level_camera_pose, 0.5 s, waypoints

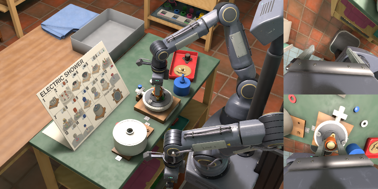R 72 1161 1195, 0 100 0, 14 0 99, 38. L 104 1165 720, 0 100 0, 14 0 99, 110. Base. Camera 1277, 0 71 71, 100 0 0
R518790549500600500514500599038 L526791430500600500514500599110 B500500500

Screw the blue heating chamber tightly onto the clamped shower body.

R518791549500600500514500599049
